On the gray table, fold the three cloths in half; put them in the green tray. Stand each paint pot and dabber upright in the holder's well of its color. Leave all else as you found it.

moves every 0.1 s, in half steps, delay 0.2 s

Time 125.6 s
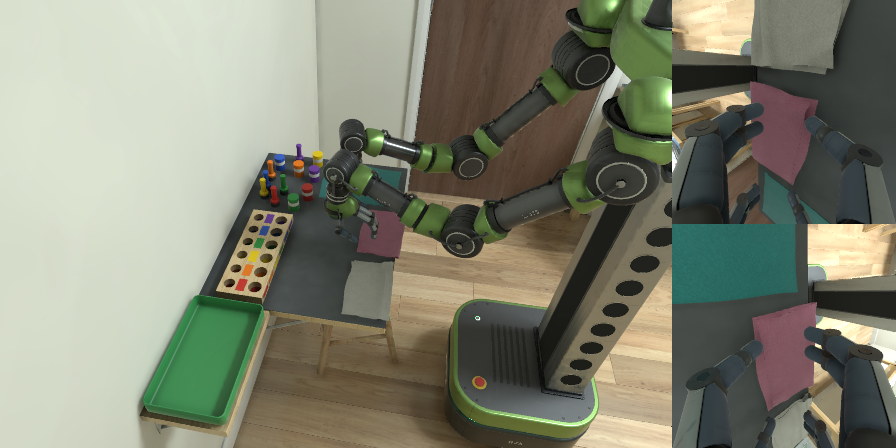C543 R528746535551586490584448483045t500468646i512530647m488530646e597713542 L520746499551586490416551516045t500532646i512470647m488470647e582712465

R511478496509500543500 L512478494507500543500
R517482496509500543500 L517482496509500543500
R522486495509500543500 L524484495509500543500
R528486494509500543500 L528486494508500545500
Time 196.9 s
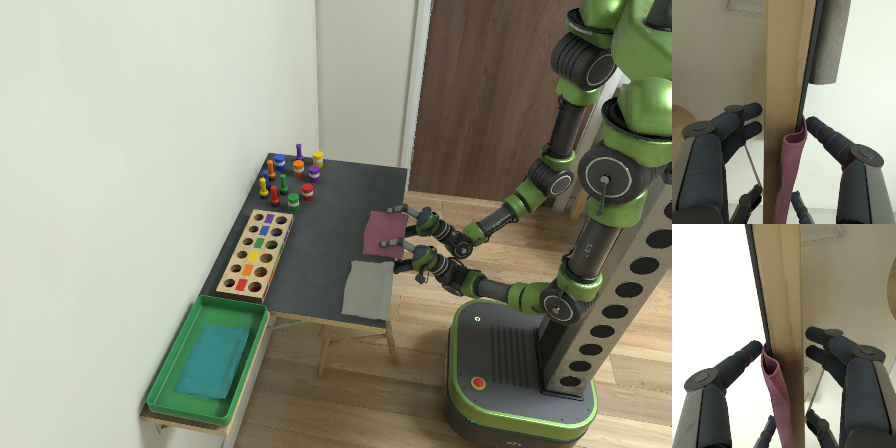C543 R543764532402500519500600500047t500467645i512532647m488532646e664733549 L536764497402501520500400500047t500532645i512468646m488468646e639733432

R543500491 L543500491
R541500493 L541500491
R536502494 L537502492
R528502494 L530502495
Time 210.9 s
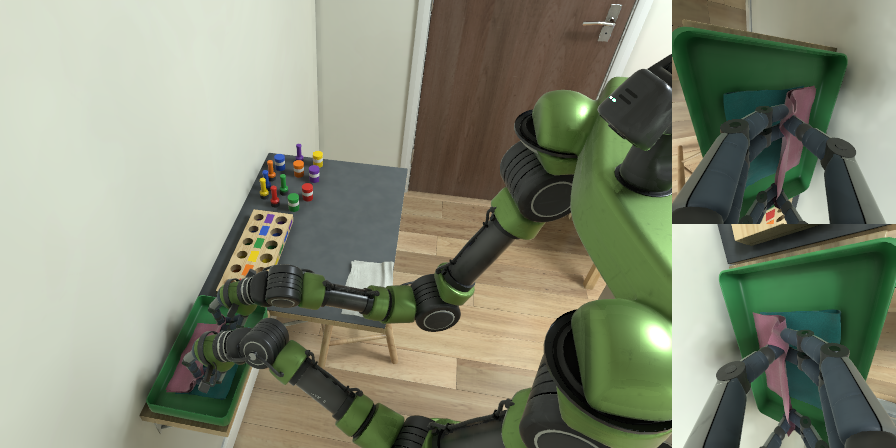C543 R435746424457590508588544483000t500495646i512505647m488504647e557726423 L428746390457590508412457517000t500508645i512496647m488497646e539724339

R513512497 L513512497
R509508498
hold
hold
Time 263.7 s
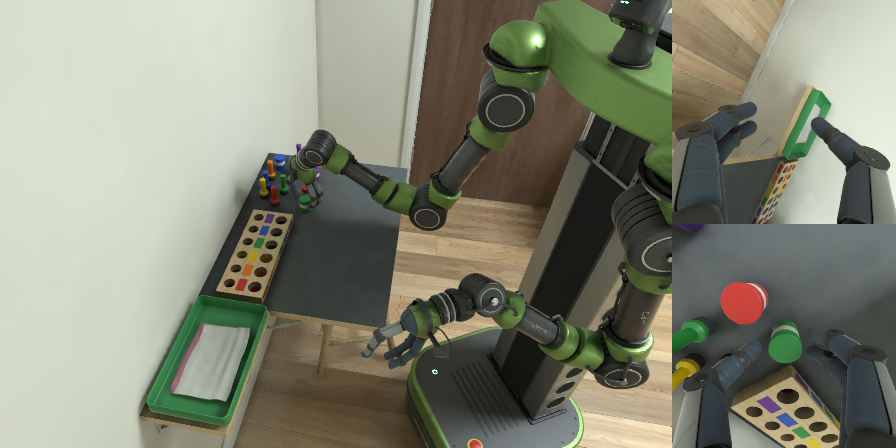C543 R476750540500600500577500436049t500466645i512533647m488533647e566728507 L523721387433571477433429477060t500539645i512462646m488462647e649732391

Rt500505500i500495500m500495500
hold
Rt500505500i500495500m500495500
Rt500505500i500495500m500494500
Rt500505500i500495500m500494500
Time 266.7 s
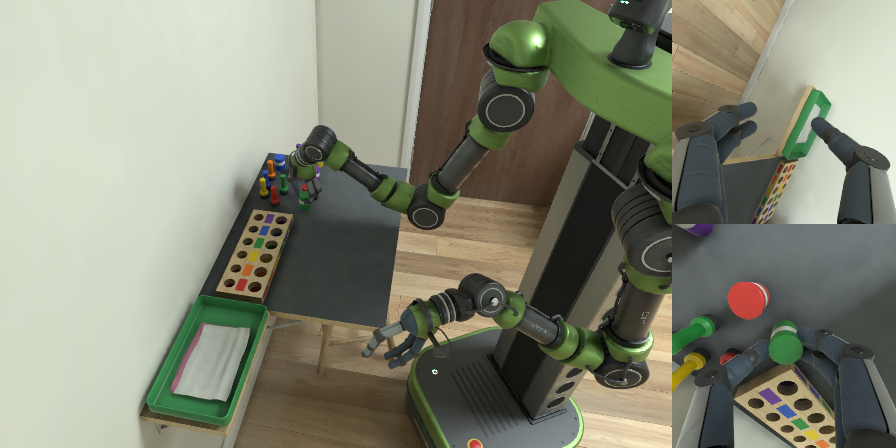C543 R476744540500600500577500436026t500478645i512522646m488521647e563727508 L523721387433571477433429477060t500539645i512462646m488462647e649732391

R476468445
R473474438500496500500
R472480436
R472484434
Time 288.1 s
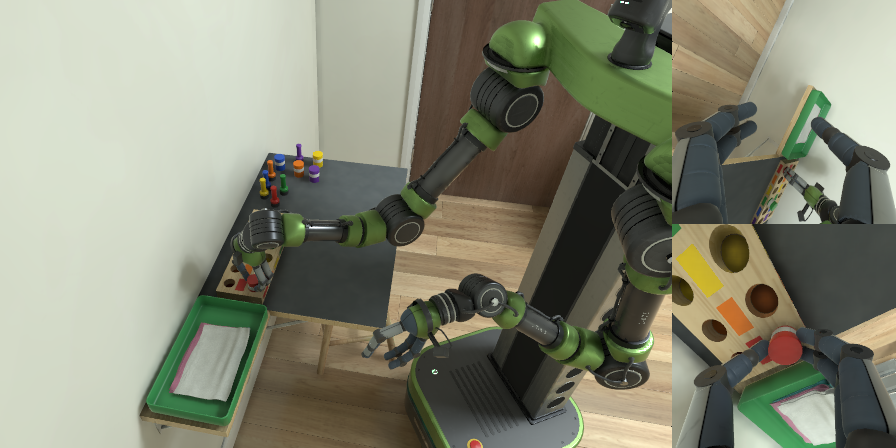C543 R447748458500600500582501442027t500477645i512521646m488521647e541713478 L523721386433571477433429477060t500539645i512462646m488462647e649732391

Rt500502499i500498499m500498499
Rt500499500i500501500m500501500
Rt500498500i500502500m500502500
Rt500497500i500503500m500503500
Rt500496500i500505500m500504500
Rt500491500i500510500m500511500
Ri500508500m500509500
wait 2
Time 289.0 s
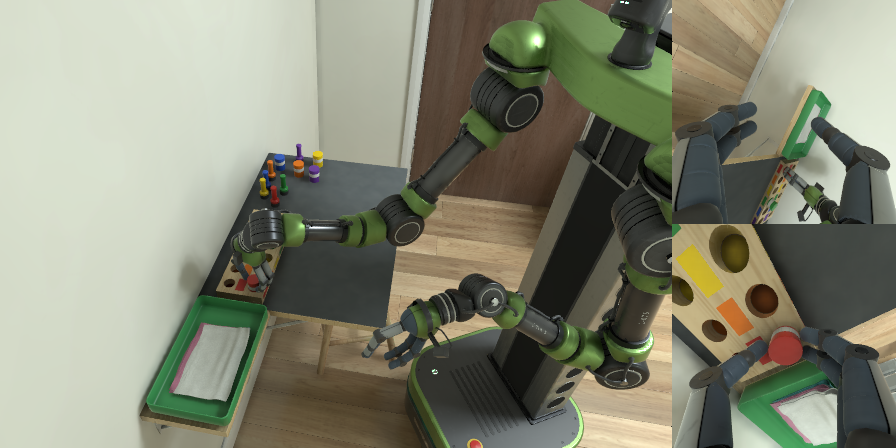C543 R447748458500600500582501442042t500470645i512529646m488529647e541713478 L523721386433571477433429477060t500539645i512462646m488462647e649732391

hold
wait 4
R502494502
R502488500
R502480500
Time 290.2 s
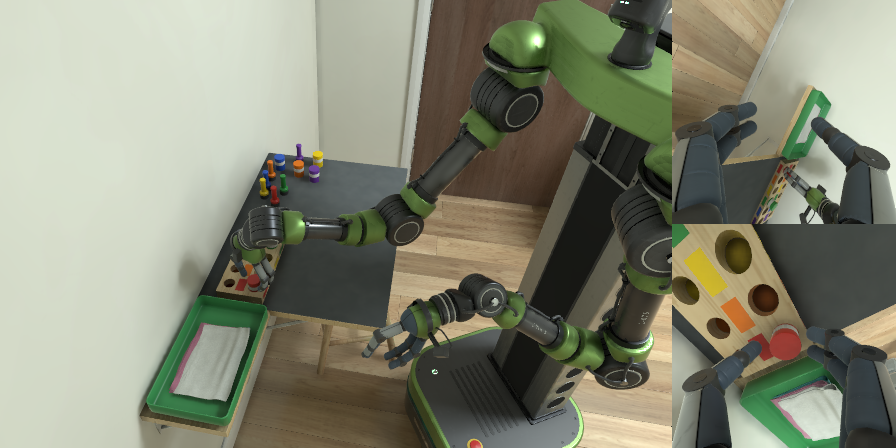C543 R447745458499600500582501442049t500466645i512532646m488533647e540712478 L523721386433571477433429477060t500539645i512462646m488462647e649732391

hold
hold
hold
hold
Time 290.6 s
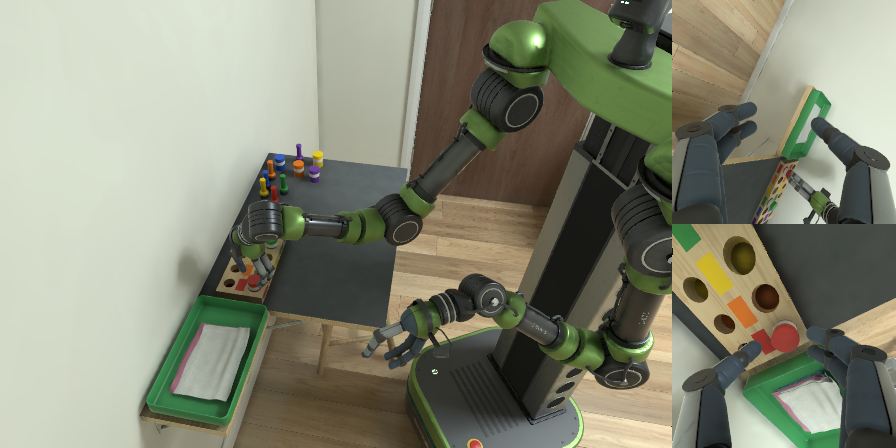C543 R447742458500600500582501442049t500466645i512532646m488533647e539712477 L523721386433571477433429477060t500539645i512462646m488462647e649732391

R502496509
R504494517500502500500
R508492528
R512490538500504500500
R514488546500506500500
R516486555500506500500
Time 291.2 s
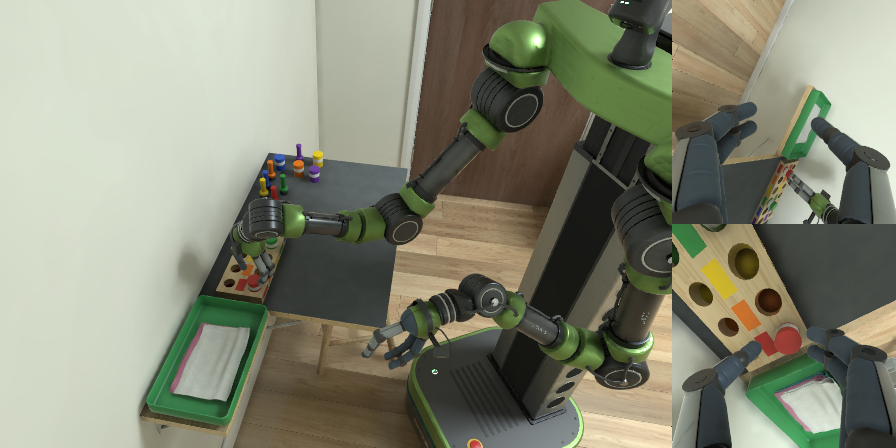C543 R448741461500600500581501442049t500466645i512532646m488533647e540713479 L523721386433571477433429477060t500539645i512462646m488462647e649732391

R518486564500508500500
R522488573500508500500
R524490583500510500500
R527494590500510498500
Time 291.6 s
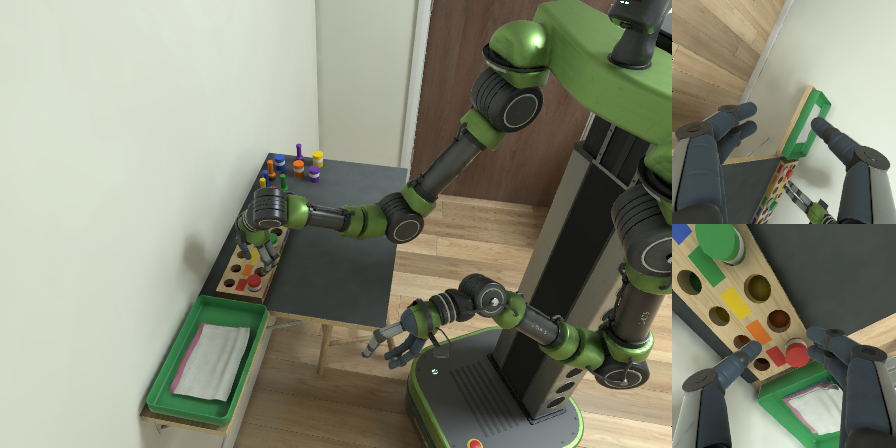C543 R450739470499600500579501439049t500466645i512532646m488533647e542715483 L523721386433571477433429477060t500539645i512462646m488462647e649732391

R527496598500510498500
R530498603500512500500
R531498608500512500500
R532498610500512500500
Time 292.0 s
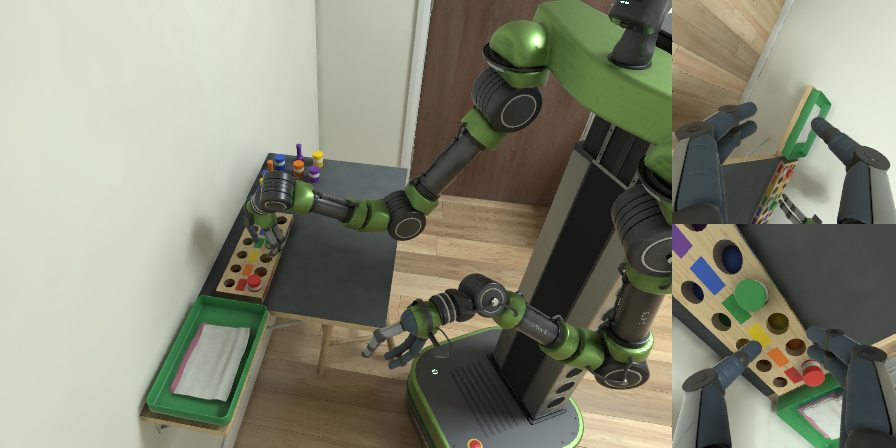C543 R454738483500600500576500435049t500466645i512532646m488533647e544718488 L523721386433571477433429477060t500539645i512462646m488462647e649732391

R532498612502512500500
R532498610502512500500
R530498610502512500500
R530498610500512500500
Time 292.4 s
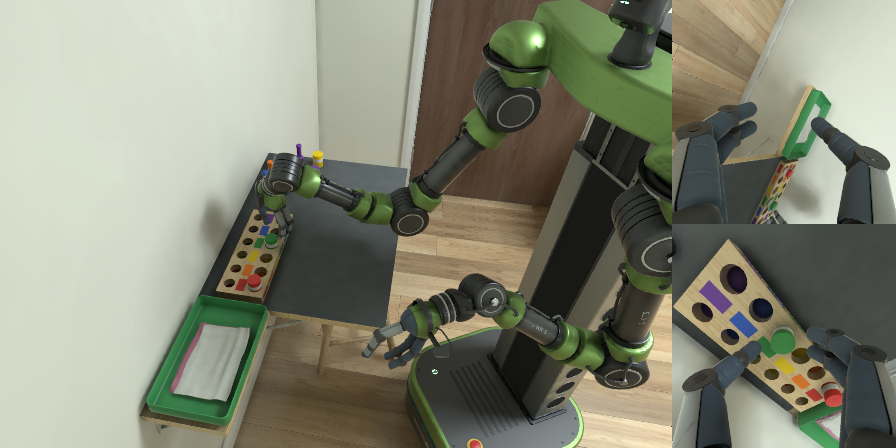C543 R459738501500600500571500430049t500466645i512532646m488533647e548721495 L523721386433571477433429477060t500539645i512462646m488462647e649732391

R532498610500510498500
R532498610500510500500
R532498610500510500500
R532498610502512500500
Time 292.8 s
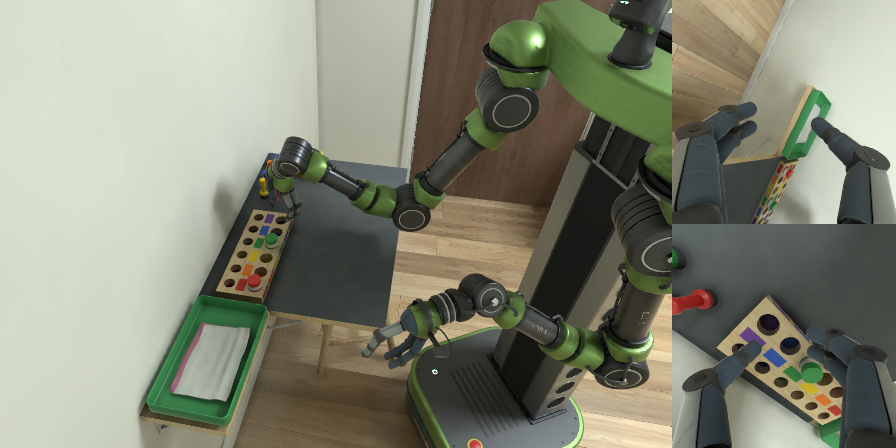C543 R464738521500600500566500425049t500466645i512532646m488533647e552723503 L523721387433571477433429477060t500539645i512462646m488462647e649732391

R530498610502512500500
R530498610502510500500
R530498610500510500500
R533498608500512500500
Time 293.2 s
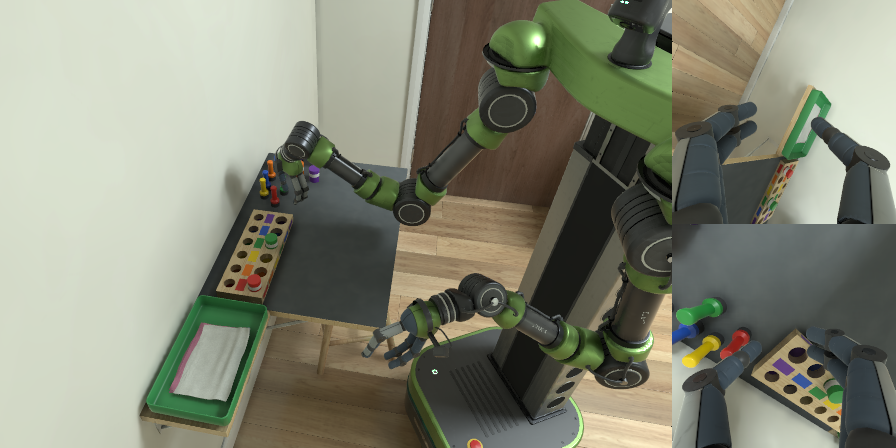C543 R468738537500600500562500422049t500466645i512532646m488533647e554723507 L523721387433571477433429477060t500539645i512462646m488462647e649732391

R533498608500512500500
R533496608502512500500
R529496605502512500500
R530498603502512500500
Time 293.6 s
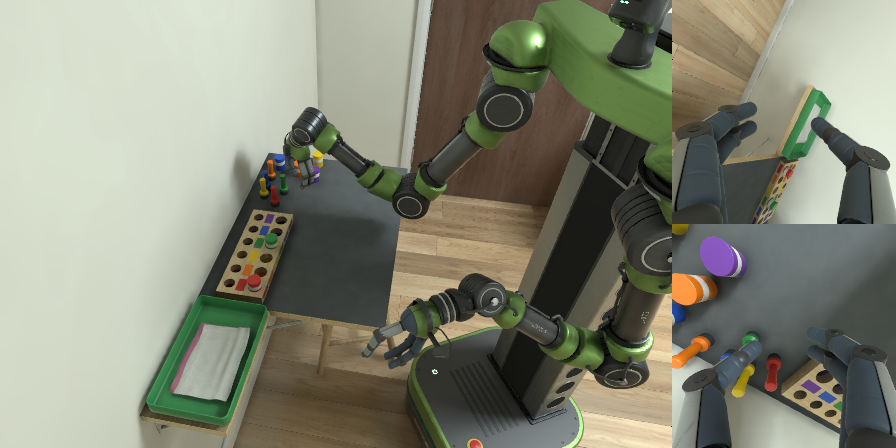C543 R474738557500600500556500417049t500466645i512532646m488533647e555723516 L523721387433571477433429477060t500539645i512462646m488462647e649732391

R527500596500512500500
R527502590500510500500
R526504582500508500500
R523506577502508500500
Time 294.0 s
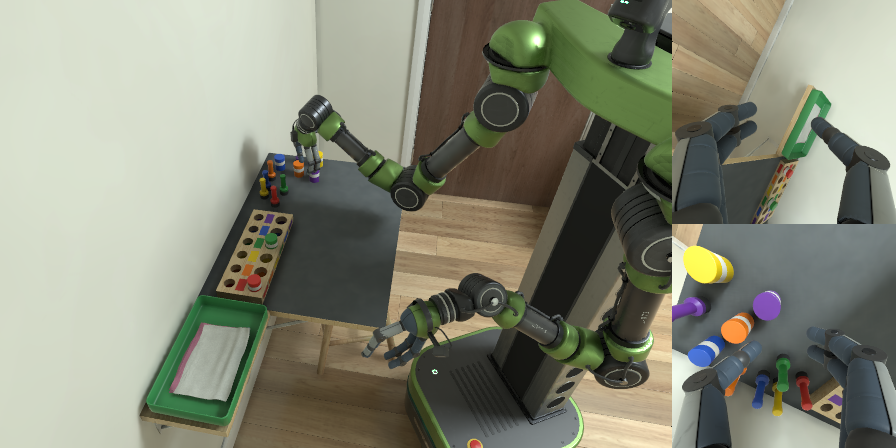C543 R478738572500600500551500414049t500466645i512532646m488533647e555721521 L523721387433571477433429477060t500539645i512462646m488462647e649732391

R521508570502508500500
R520510564502508500500
R518510555
R517510551502506500500
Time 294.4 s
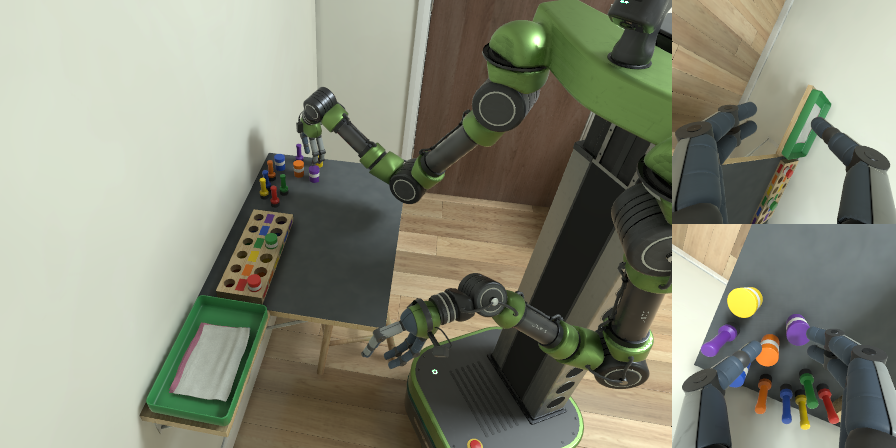C543 R482740586500600500547500412049t500466645i512532646m488533647e555719527 L523721387433571477433429477060t500539645i512462646m488462647e649732391

R514508544
R512506538500504500500
R511506531500504500500
R509504525
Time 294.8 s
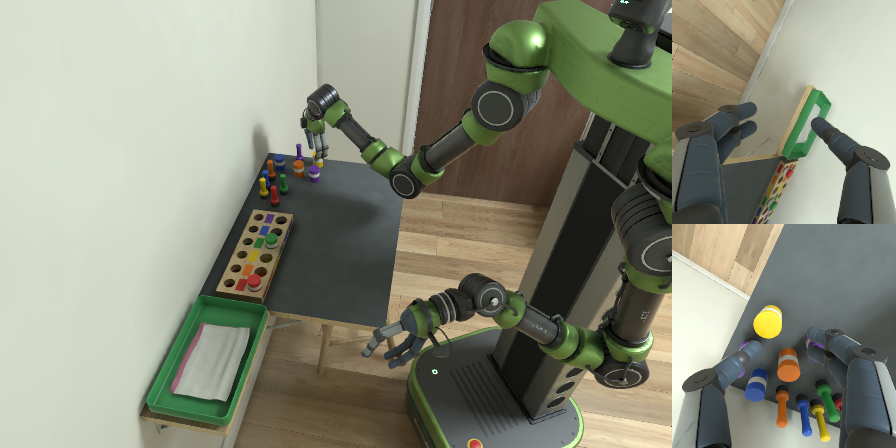C543 R484742595500600500544500410049t500466645i512532646m488533647e555718530 L523721387433571477433429477060t500539645i512462646m488462647e649732391

R507502516
hold
hold
hold
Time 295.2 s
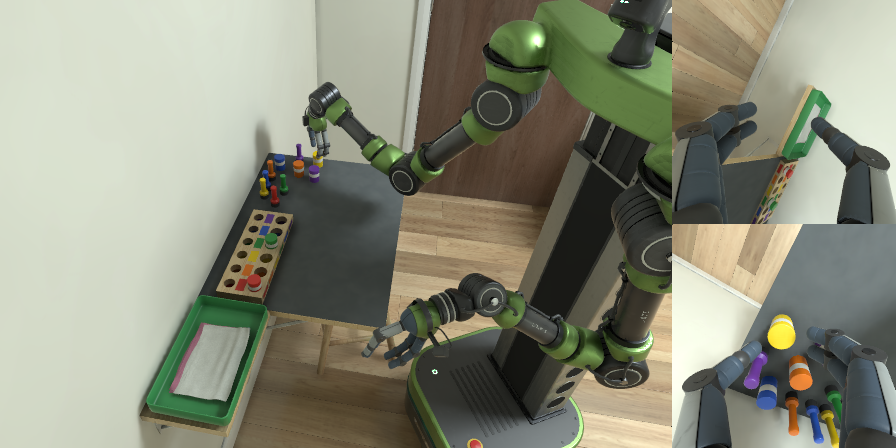C543 R485743599500600500543500410049t500466645i512532646m488533647e555718532 L523721387433571477433429477060t500539645i512462646m488462647e649732391

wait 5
R502500498
R502504498
R502510500
R500516502
R500520502
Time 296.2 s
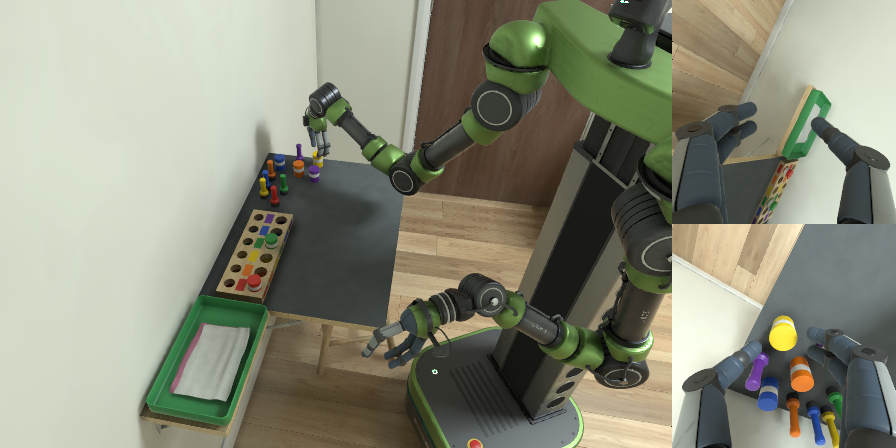C543 R485744599500600500543500410049t500466645i512532646m488533647e555718532 L523721387433571477433429477060t500539645i512462646m488462647e649732391

R502522500
R502520500
R502518498
R502514498
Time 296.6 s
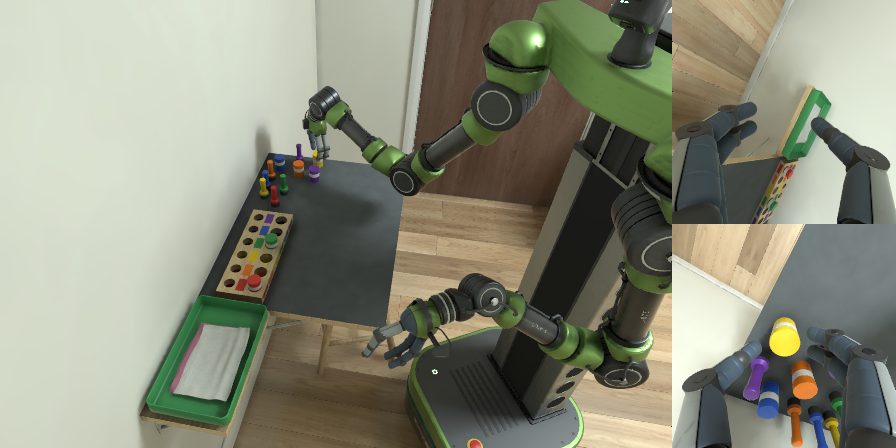C543 R485747599500600500543500410049t500466645i512532646m488533647e556718531 L523721387433571477433429477060t500539645i512462646m488462647e649732391

R502510498
hold
hold
hold
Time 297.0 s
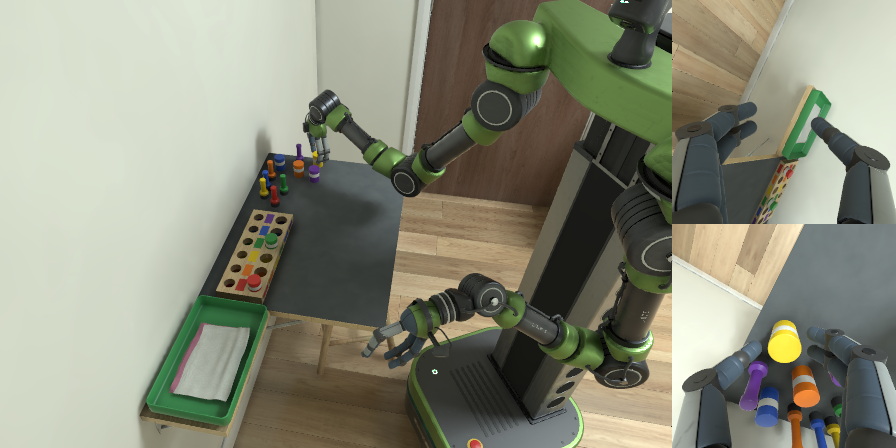C543 R485750599500600500543500410049t500466645i512532646m488533647e556719531 L523721387433571477433429477060t500539645i512462646m488462647e649732391

hold
Rt500504500i500496500m500495500
hold
Rt500504500i500495500m500495500
Rt500504500i500496500m500495500
Rt500504500i500496500m500495500
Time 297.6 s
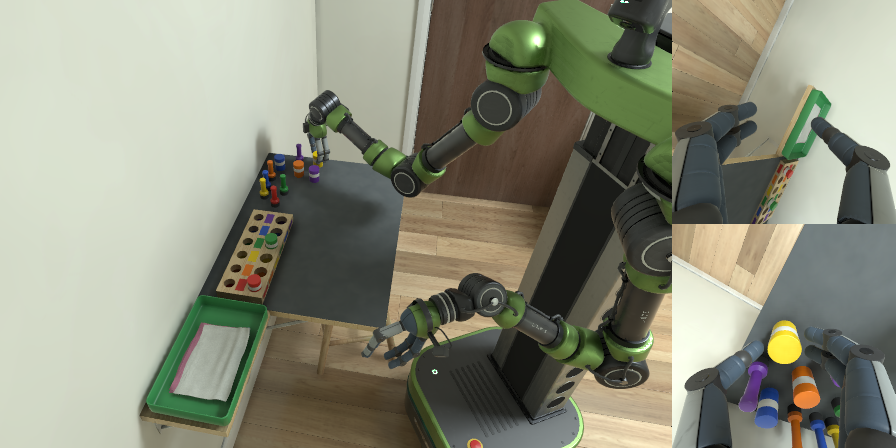C543 R485750599500600500543500410042t500470645i512529646m488529647e556719531 L523721387433571477433429477060t500539645i512462646m488462647e649732391

Rt500504500i500496500m500495500
Rt500504500i500496500m500495500
Rt500504500i500496500m500495500
Rt500504500i500496500m500495500
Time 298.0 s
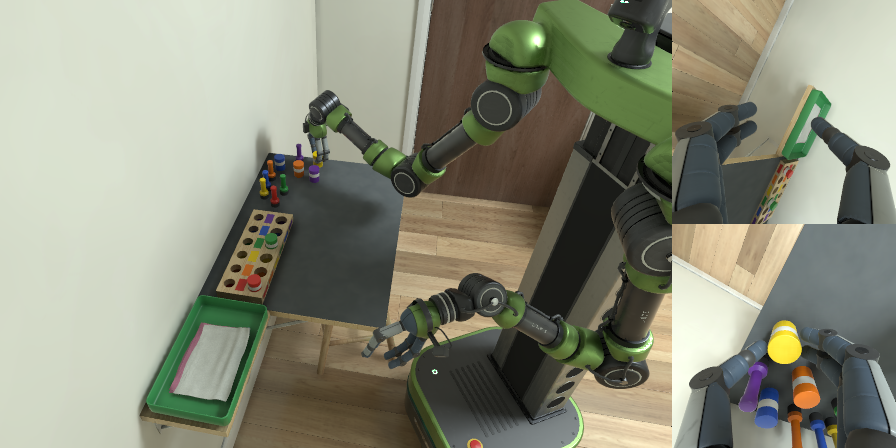C543 R485750599500600500543500410033t500474645i512525646m488524647e556719531 L523721387433571477433429477060t500539645i512462646m488462647e649732391

Rt500499501i500496501m500495500
Rt500499500i500499500m500500499
Rt500504499i500498499m500497499
Rt500510497i500496498m500495498
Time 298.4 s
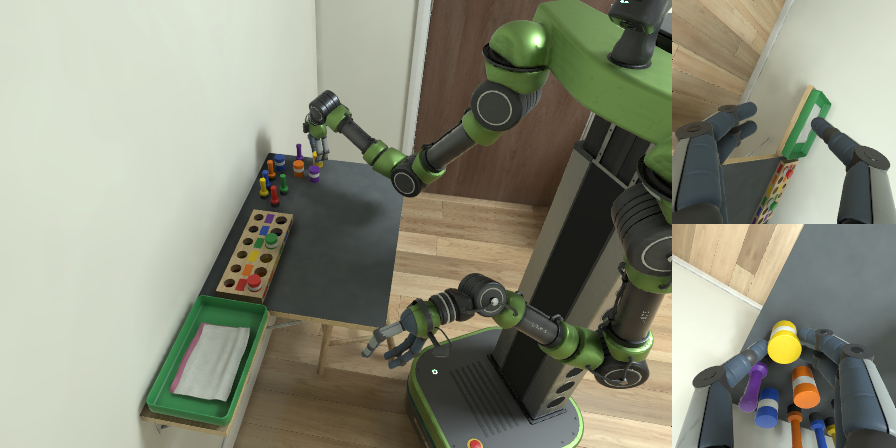C543 R485750599500600500543500410030t500474646i512522647m488521647e556719531 L523721387433571477433429477060t500539645i512462646m488462647e649732391

Rt500513496i500494498m500492498
Rt500511497i500493498m500491498
Ri500492498
Rm500491497
hold
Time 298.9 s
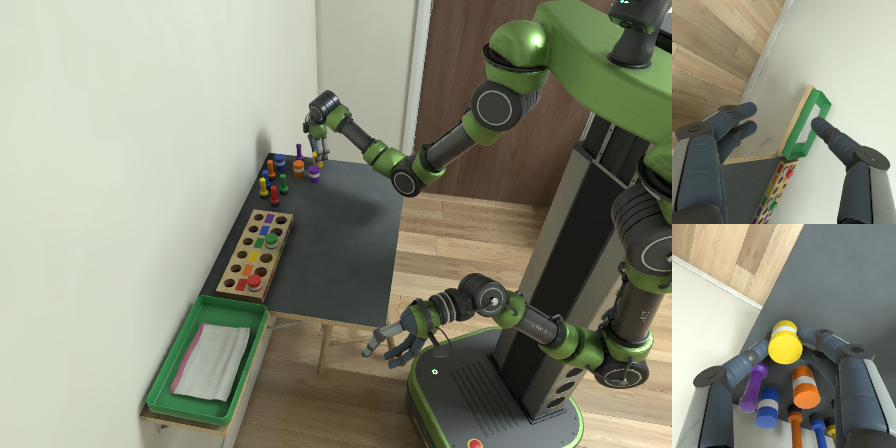C543 R485750599500600500543500410027t500477645i512522646m488521647e556719531 L523721387433571477433429477060t500539645i512462646m488462647e649732391

hold
hold
hold
hold
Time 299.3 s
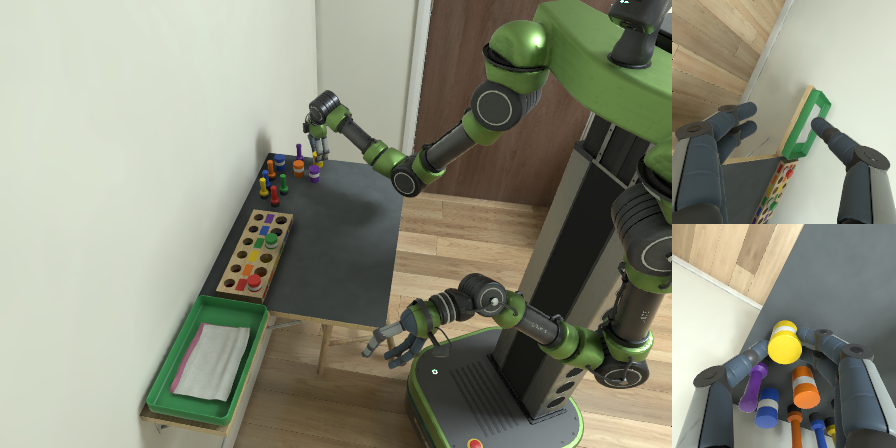C543 R485750599500600500543500410027t500477645i512521646m488520646e556719531 L523721387433571477433429477060t500539645i512462646m488462647e649732391

R502490498
R502482498
R502470500
R502462500
R502454500
R501448496
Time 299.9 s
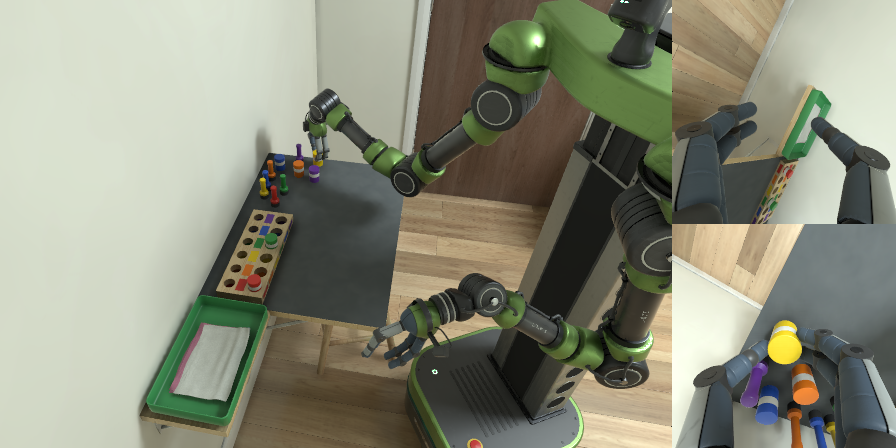C543 R485747599500600500543500410027t500477645i512521646m488520646e556718531 L523721387433571477433429477060t500539645i512462646m488462647e649732391

R501442488500498500500
R497440477500496500500
R495446458500494500500
R490454438500492500500
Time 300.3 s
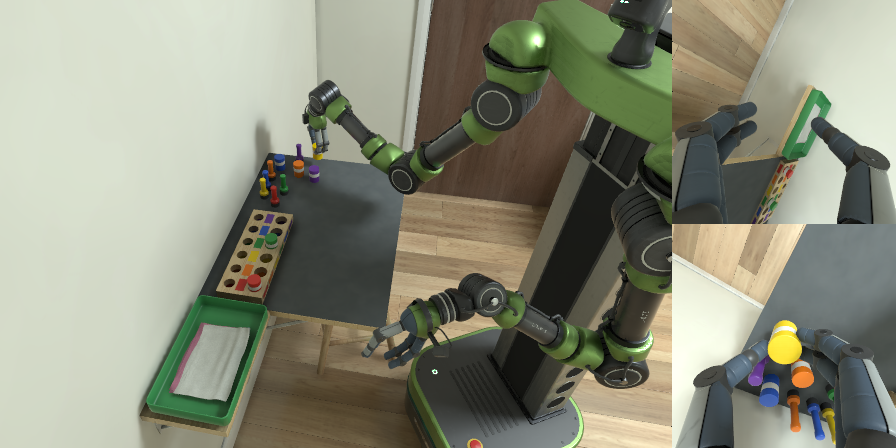C543 R485739599500600500543500410027t500477645i512521646m488520646e554717532 L523721387433571477433429477060t500539645i512462646m488462647e649732391

R488466419500490500500
R484478408500488500500
R484488400500486500500
R480492397498484500500
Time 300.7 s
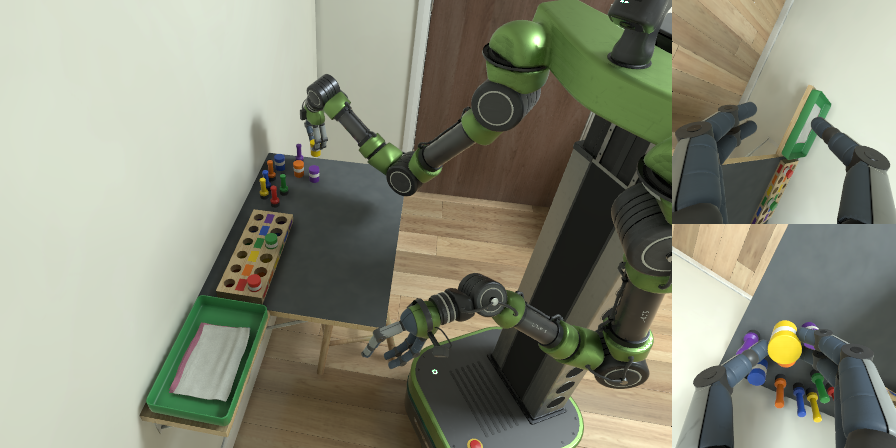C543 R483732589500600501547501412027t500477645i512521646m488520646e553718528 L523721387433571477433429477060t500539645i512462646m488462647e649732391

R481496395498484500500
R479496395498484500500
R479498395500486500500
R477498394500486500500
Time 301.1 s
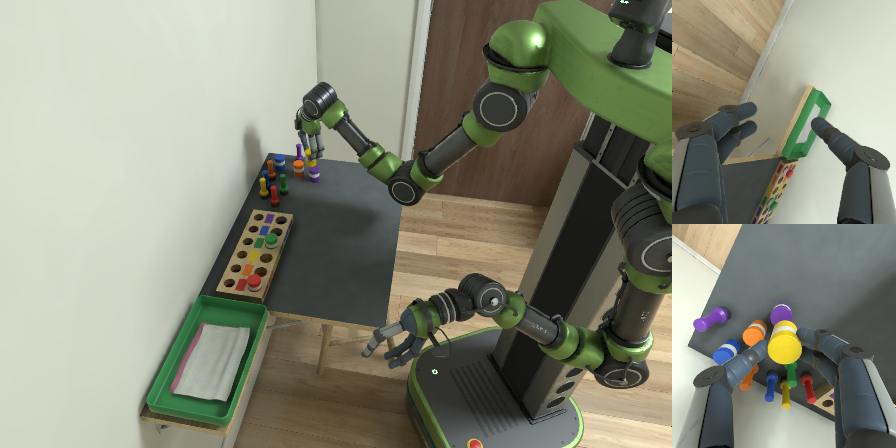C543 R479731572500600501555500416027t500477645i512521646m488520646e554721521 L523721387433571477433429477060t500539645i512462646m488462647e649732391

R477498396500486500500
R477498396498488500500
R477498396498488500500
R475498396500488502500
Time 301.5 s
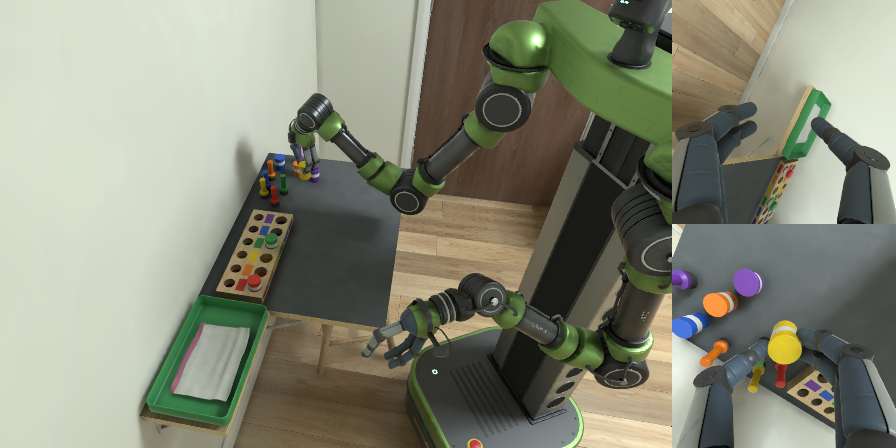C543 R475731555500600501561501421027t500477645i512521646m488520646e554722514 L523721387433571477433429477060t500539645i512462646m488462647e649732391

R475498396500488502500
R475498394500486500500
R475498396498488500500
R475498396498488500500
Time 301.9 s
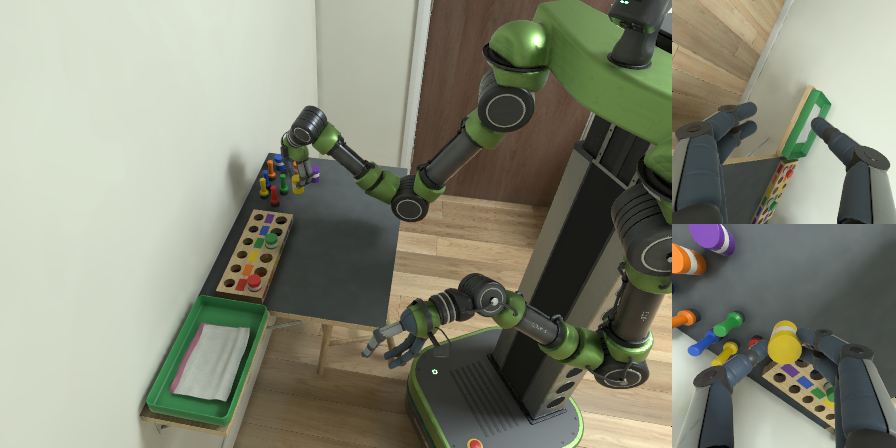C543 R471731540500600501566501425027t500477645i512521646m488520646e553723509 L523721387433571477433429477060t500539645i512462646m488462647e649732391

R474498398500488500500
R473498402500486500500
R474496406500486500500
R475496410500488502500
